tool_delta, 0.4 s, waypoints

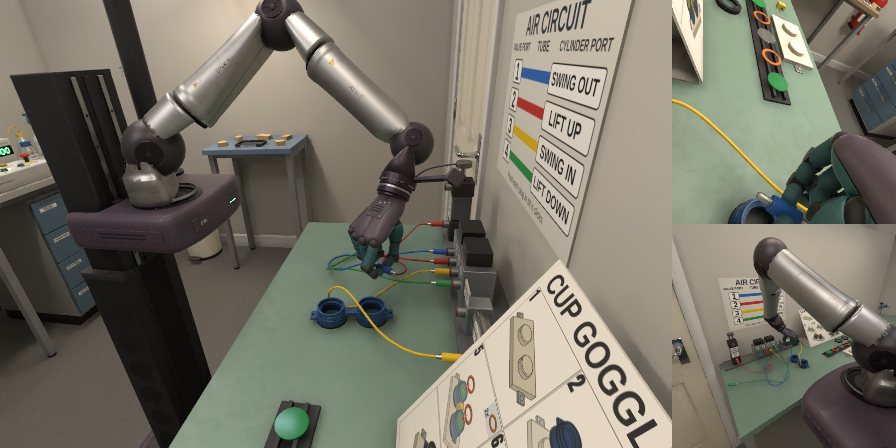R 58 357 531, 2 100 -2, -71 0 -70, 0, tips 17 36 105, 18 57 107, 6 45 62, -10 43 56, -22 42 51. Base. Camera 454, -3 43 90, 100 7 0

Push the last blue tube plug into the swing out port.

R560494551502500439499t502513493i503487492m500500500r500499500l501500500 B500500500
